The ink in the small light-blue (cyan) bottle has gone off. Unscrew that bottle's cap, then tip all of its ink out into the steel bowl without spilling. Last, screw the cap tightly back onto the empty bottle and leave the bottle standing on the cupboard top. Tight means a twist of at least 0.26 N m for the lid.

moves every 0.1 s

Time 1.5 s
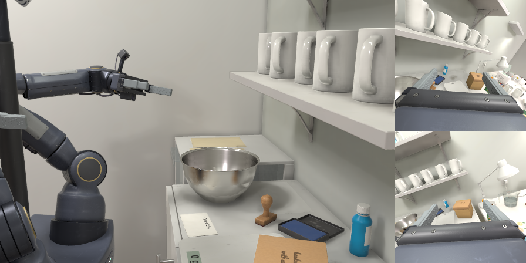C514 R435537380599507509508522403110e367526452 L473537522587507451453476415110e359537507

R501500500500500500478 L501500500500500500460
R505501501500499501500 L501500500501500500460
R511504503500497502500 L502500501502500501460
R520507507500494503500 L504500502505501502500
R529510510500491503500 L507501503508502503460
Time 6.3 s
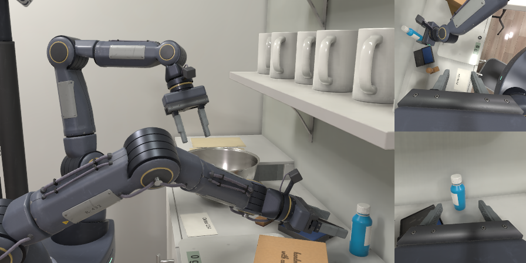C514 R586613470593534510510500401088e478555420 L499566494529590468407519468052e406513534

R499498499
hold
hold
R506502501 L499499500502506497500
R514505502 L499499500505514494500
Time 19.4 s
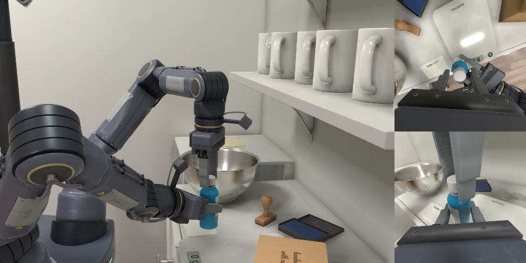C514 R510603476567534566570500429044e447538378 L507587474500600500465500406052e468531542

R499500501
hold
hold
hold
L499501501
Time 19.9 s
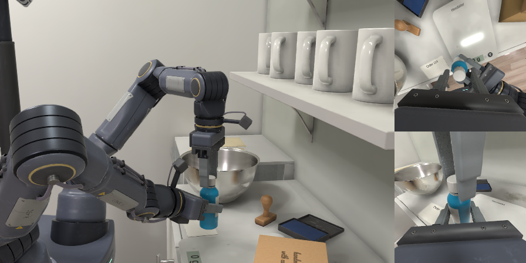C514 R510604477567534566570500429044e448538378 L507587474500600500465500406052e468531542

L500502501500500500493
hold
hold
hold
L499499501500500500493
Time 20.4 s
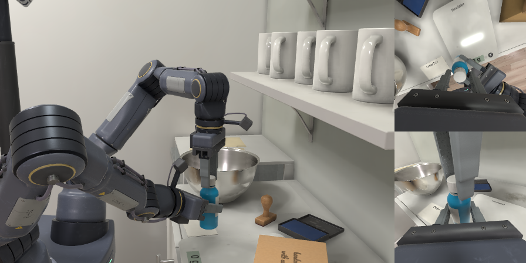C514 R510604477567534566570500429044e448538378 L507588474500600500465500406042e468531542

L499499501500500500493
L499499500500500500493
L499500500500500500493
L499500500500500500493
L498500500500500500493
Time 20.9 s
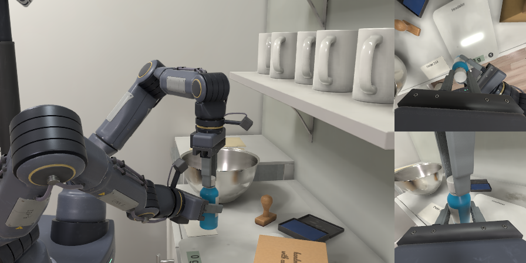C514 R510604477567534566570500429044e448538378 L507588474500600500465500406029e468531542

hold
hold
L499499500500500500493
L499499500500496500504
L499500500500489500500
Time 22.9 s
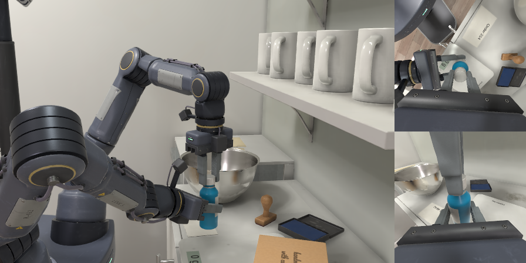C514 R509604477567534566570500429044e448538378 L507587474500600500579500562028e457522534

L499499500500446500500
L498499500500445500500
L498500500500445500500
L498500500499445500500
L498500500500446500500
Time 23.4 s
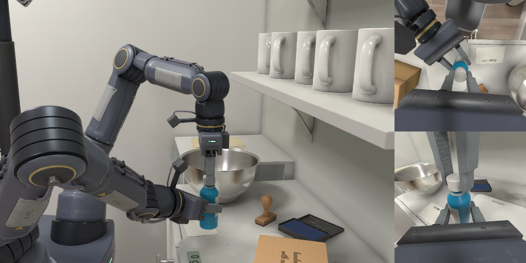C514 R510604477567534566570500429044e448538378 L507587474500600500484500599028e453520531

L498499500500445500500
L498499500500447500500
L498499500499456500500
L498500500500468500500
L498500500500483500500
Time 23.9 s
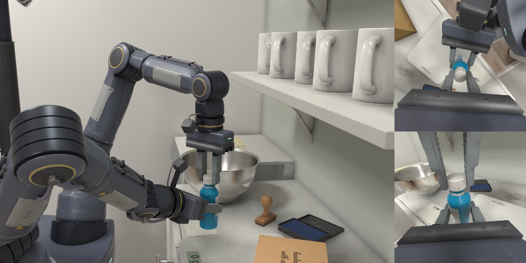C514 R510604477567534566570500429044e448538378 L507587474501600500422500563028e451518528

hold
hold
L498500500500484500500
L499500500500468500500
L499499500499461500500
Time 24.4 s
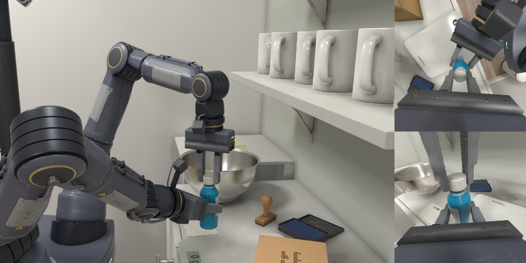C514 R510604477567534566570500429044e448538378 L507587474500600500406500533028e450518527

L499499500499463500500e500500498
L499497501500475500500
L499495501
hold
hold
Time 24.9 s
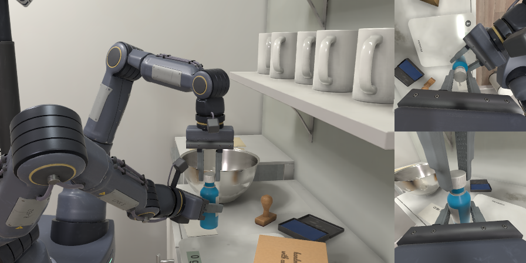C514 R510604477567534566570500429044e448538379 L507586474500600500400500505028e449518526

L499499500
hold
hold
L499496500
L499491501
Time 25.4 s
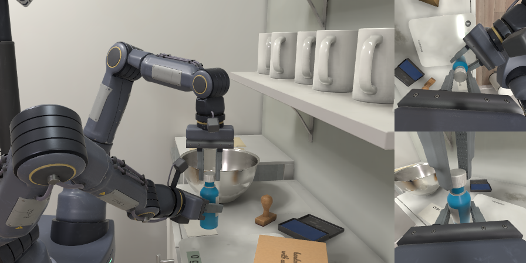C514 R510604477567534566570500429044e448538379 L507585474500600500400500505028e449518526

L498482502
L496476506
L492473517
L486474530501500499500
L482478542502500496500
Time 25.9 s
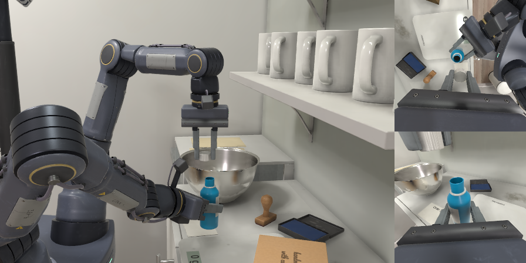C514 R510604477567534566570500429044e448538378 L504573482502600501400502505028e444516531

L479484549503500495500
L479488553504500494500
R499498500 L479490553505500493500
R499494500 L478492552505500493500
R499488501 L478493552505500493500
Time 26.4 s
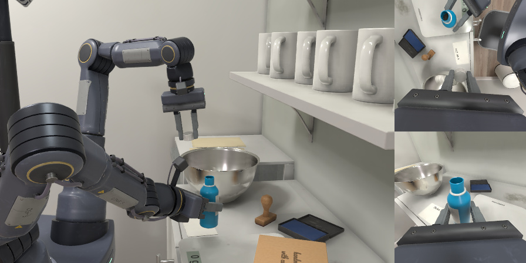C514 R510602477567534566570500429044e447537379 L493568509514599508401513506028e424516549

R501477505 L478495552504500493500
R503468511 L478496553504499493500
R507463521 L478496553504499494500
R511464529 L478496553505500494500
R514469537 L479497553505500493500
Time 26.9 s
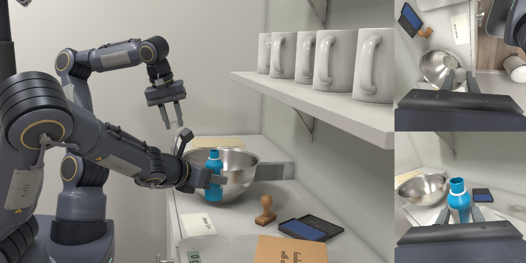C514 R514587486567534566570500429044e441528387 L482566536525596515403525507028e401523562

R515475542 L479498551505500493500
R516482545 L482499542504500494500
R517487545499499498500 L485499533503500496500e476518511
R517491546498496496500 L490499523502500497500
R517493547496493494500 L493499514
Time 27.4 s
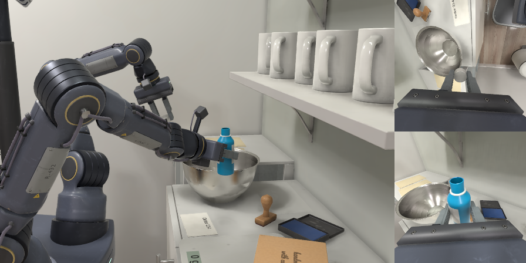C514 R522579510565534568573496432044e447524408 L475566554534592519406533509028e385533569

R517495547495492493500 L496499505
R517497548494491492500 L498499501501499500500
R516499547494491491500
R517501547494490491500
R517502546495490491500
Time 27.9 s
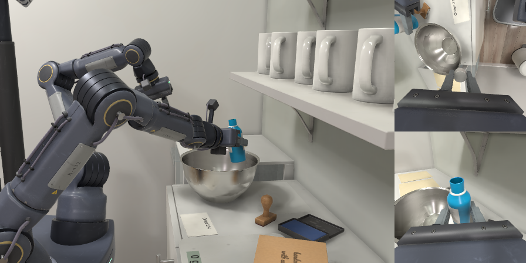C514 R532578535558532575581479446044e456530428 L475566556533592520406532508028e384534569

R517503546495490492500
R516503545494491492500
R515503544494492492500
R513504537495493493500
R511504529497494494500e511525526
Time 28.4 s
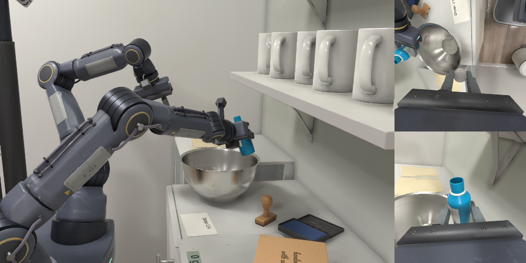C514 R539580557551533579585465460044e461541450 L475566556533592520406532508028e384534569

R508503518498496495500e510520516
R505502510499497497500
R501500504
hold
hold
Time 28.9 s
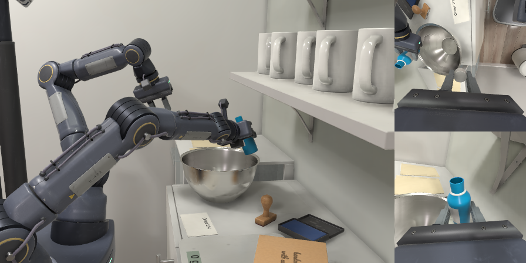C514 R541581562549532581585460465044e464547455 L475566555533592520406532508028e384534569

hold
hold
hold
R499499498
hold
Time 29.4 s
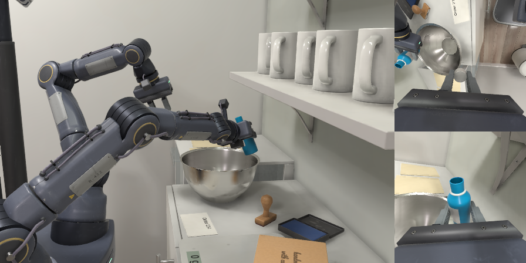C514 R541581562549532581585460465044e464547455 L475566555533592520406532508028e384534569

R499498498
hold
hold
R499498497
R498498496
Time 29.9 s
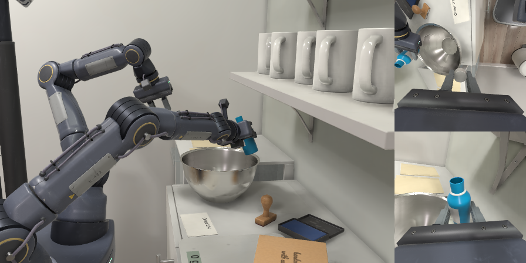C514 R541581562549532581585460465044e464546454 L475566555533592520406532508028e384534569

R498497493
R497497492
R498497492
R498498494499500499500
R499499497497498495500
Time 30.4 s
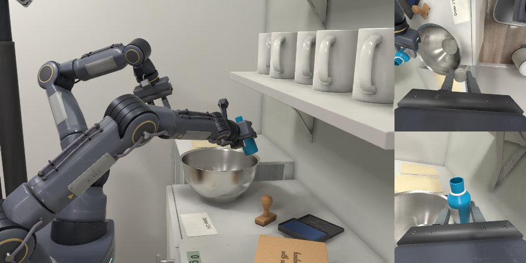C514 R541580559549532581585460465044e464545451 L475566555533592520406532508028e384534569

R499498499494496490500
R499499499491494486500
R498499499489493483500
R498499499488493480500
R499498499488492480500
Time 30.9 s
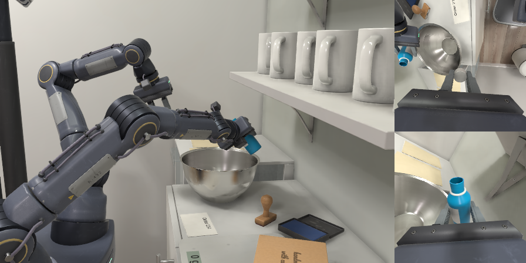C514 R541581559549533581571432484044e465545451 L475566555533592520406532508028e384534569

R499498499489493482500
R499499498490493484500
R498499499492494485500
R499499498493495487500
R499499499494496489500
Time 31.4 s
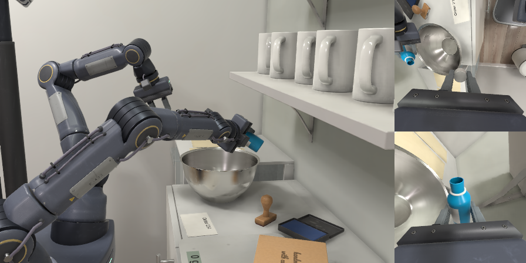C514 R541580559549532581552414503044e466546449 L475566555533592520406532508028e384534569

R499499499494496490500
R498499499494496491500
R498498499495496491500
R499498499495497491500
R499499499495497491500
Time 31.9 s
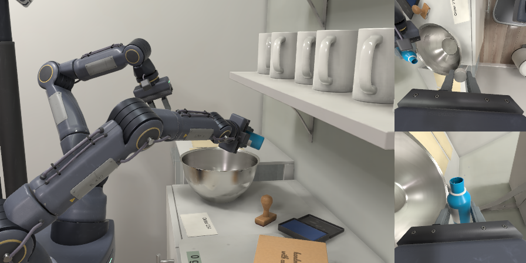C514 R541581559549532581537408515044e467546449 L475566555533592520406532508028e384534569

R499499499494496491500
R498498499494496491500
R499498499495497491500
R499498499495497491500
R499499499495496491500
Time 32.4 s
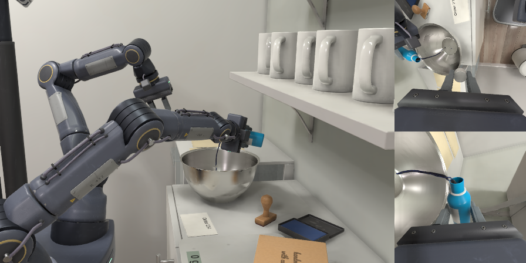C514 R541580559549533581520406526044e467547449 L475566555533592520406532508028e384534569

R499499499494496491500
R498499499495496491500
R498498499495496490500
R499499498495497490500
R499498499494497491500
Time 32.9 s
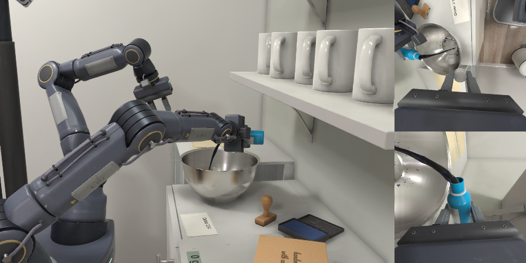C514 R541581559549532581504406535044e468547448 L475566555533592520406532508028e384534569

R498498500494496491500
R498498499494496491500
R499499498495497491500
R499499499495497491500
R499499499495496491500
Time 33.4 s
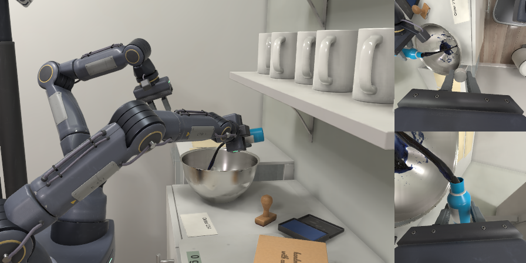C514 R541580559549533581485412545044e468547448 L475566555533592520406532508028e384534569

R499499499495496491500
R499499499495496491500
R498499499494497491500
R498499499494496490500
R498498499494496489500
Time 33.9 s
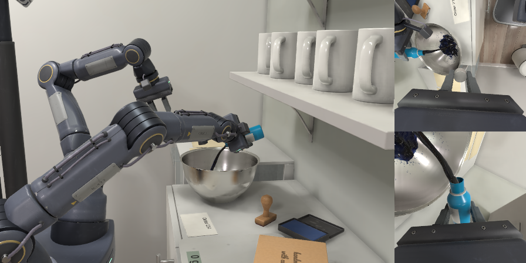C514 R541580559549532581467421551044e469548447 L475566555533592520406532508028e384534569

R500499498493496489500
R499498499493496488500
R498499499493495488500
R498499499493495489500
R499499499493495489500
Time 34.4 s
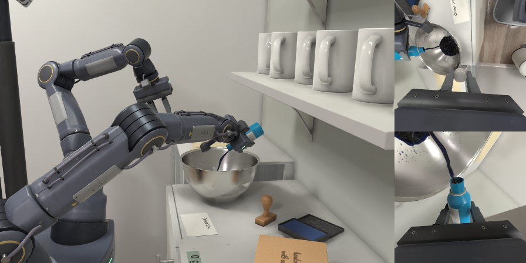C514 R541580559549533581448436557044e469549446 L475566555533592520406532508028e384534569

R499499500493496489500
R499500499493496489500
R498499499494496489500
R499499499496497493500
hold
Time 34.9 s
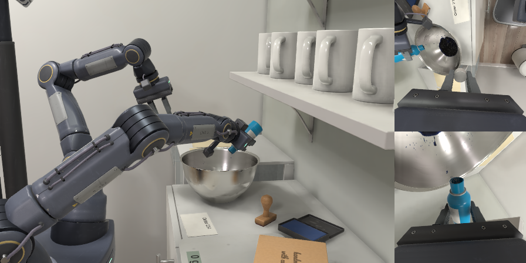C514 R541580559549533581435451559044e470549446 L475566555533592520406532508028e384534569

hold
hold
hold
hold
hold
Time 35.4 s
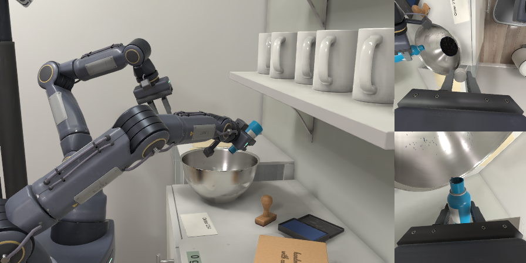C514 R541580559549533581436451559044e470549446 L475566555533592520406532508028e384534569

hold
hold
hold
hold
hold
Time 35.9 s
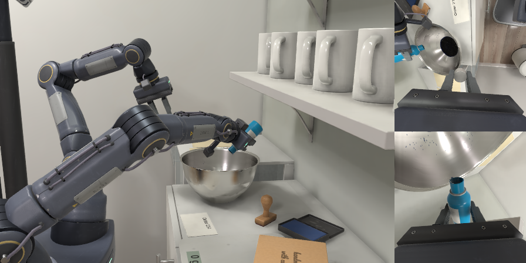C514 R541580559549533581436451559044e470549446 L475566555533592520406532508028e384534569

hold
R498499499502501503500
R498499499506503508500
R499498499510507516500
R499498499514510523500
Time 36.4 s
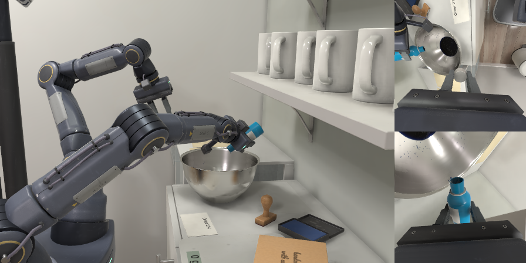C514 R541581559549532581445440558044e470549446 L475566555533592520406532508028e384534569

R498498499517511527500
R498499499518511528500
R499499498518512529500
R499498499518511529500
R499498499518512530500
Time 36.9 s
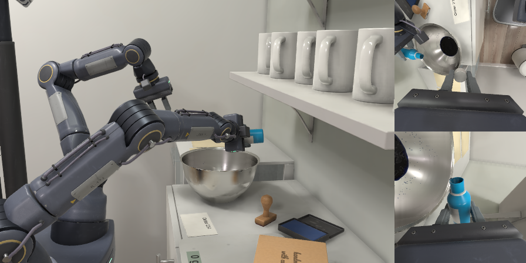C514 R541580559549532581501407537044e468547448 L475566555533592520406532508028e384534569

R499499499518512529500
R498499499518511528500
R499500499518511528500
R499499499515510525500
R498498498512508519500
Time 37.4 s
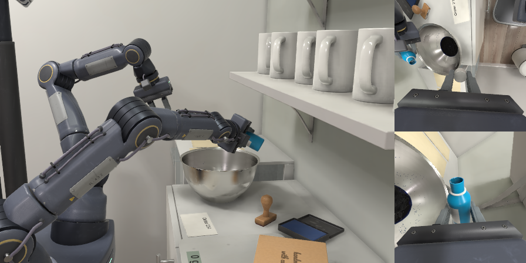C514 R541580559549533581550413505044e466546450 L475566555533592520406532508028e384534569

R494497489509507514500
R491496478507506510500
R487494467508507510500
R484494460509508511500
R483494458510509512500
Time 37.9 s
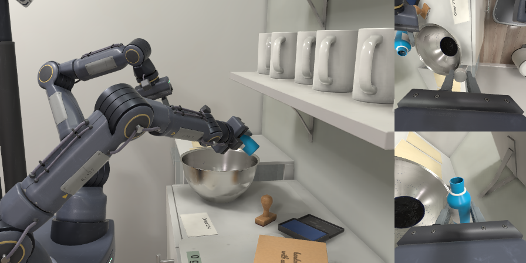C514 R536579547553531579564425487044e463538438 L475566555533592520406532508028e384534569

R483494458510509513500
R483495457510509514500
R483496457509509513500e485485464 L499499498
R482498457510509513500e484487464 L501499494500501500500
R482499457510509513500 L503498488499502501500
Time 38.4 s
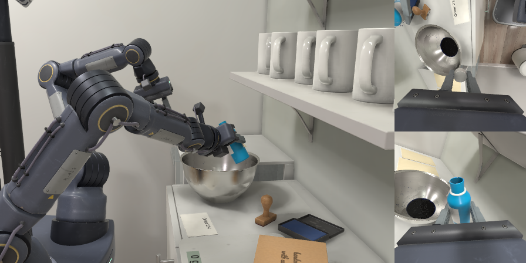C514 R527577523559530575576448461044e456530419 L475566554533592520406532509028e385534568

R483500456510509513500 L508498476498503503500
R483501456510509513500 L512498465498504505500
R484504457510509513500 L516499456498505507500
R484505457510509513500 L518499451497506507500
R483508457510509513500 L519500448497507507500
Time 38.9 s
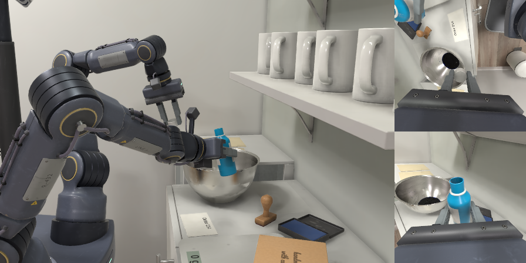C514 R520578503563531571577472443044e448527400 L482565537526596514404524515028e399525563

R483511458510509513500 L518500449497507507500
R483516458510509512500 L518500448497507508500
R484522460509508511500 L518501449496506507500
R485530463506506508500 L518502450496506507500
R487536468504504506500e505522470 L519504449497506507500
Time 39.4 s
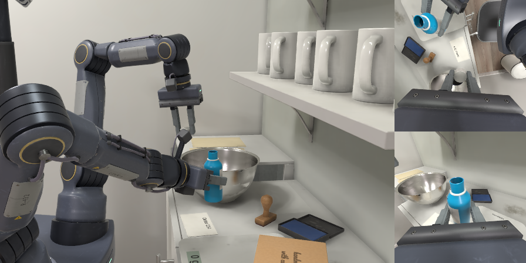C514 R511590481567534566571498429044e442532382 L493566509512599506404510526028e420517551

R490537479e514525476 L519505449497507507500
R494532489e518525484 L519507450497507507500
R497524496e516520491 L518510451496506507500
R499514499e511512496 L518514453497504505500
R499507500e506506499 L517519456498503503500
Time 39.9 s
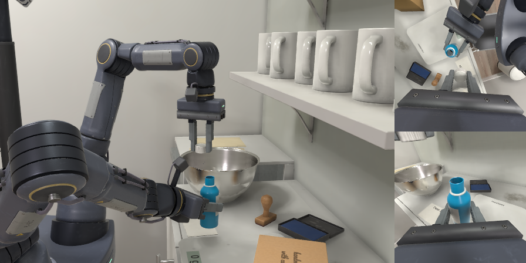C514 R510603476567534566570500429044e449542374 L502571486502600501406501534028e441516535

L515523462
L509523475e515504479
L504520488
L501513497
L500508500
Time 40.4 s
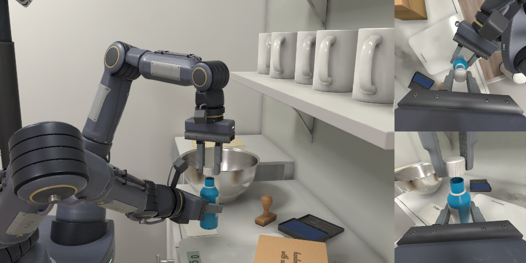C514 R510604476567534566570500429044e449543374 L507582474501600500407501536028e448517526

R499499501
hold
hold
hold
hold
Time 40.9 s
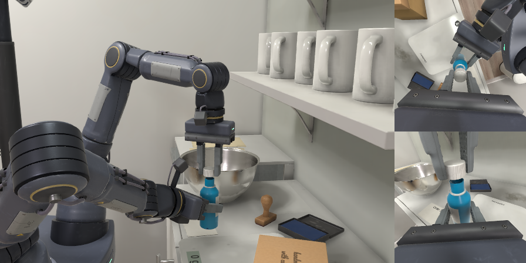C514 R510603476567534566570500429044e449543374 L507582474501600500407500536028e448517526

hold
R499500501
hold
hold
hold
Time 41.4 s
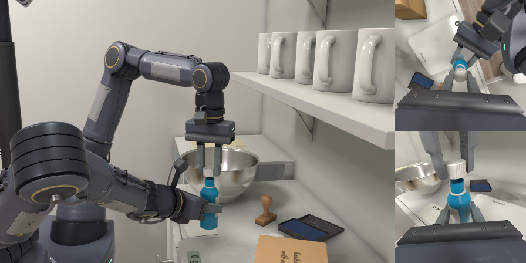C514 R510604477567534566570500429044e449543374 L507582474501600500407501536028e448517526

L500501501
L500503501
L500504501
L499504500
L499504501
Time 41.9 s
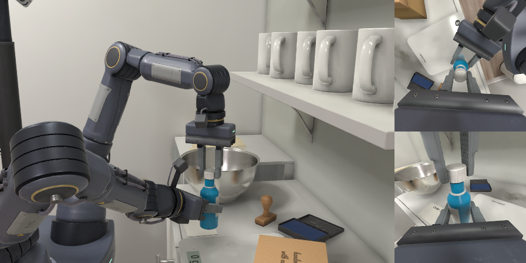C514 R510604477567534566570500429044e449543374 L508584474501600500407501536028e449517526

L499504501
L499504501
L499505500
L499507500
R499499500 L499499500
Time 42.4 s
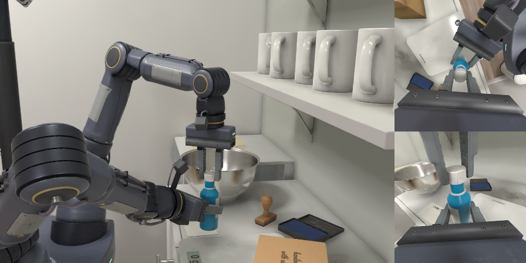C514 R510605476567535566570500429044e450543374 L508585474501600500407501536028e449518526

hold
hold
hold
hold
hold
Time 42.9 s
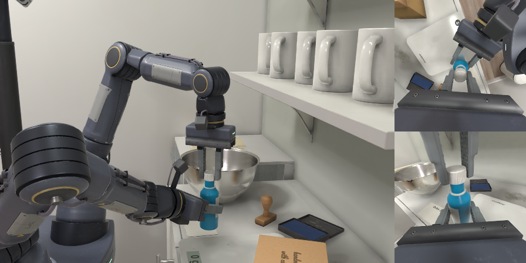C514 R510604476567534566570500429044e450543374 L508585474501600500407500536028e449518526

hold
L498500501
L498501501
hold
L499501500
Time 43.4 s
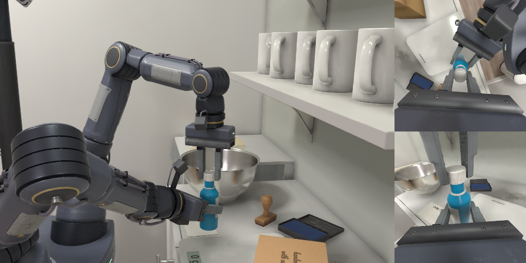C514 R510604476567534566570500429044e450543374 L507585474501600500407501536028e449517526

hold
hold
R499498501 L499501501
hold
hold
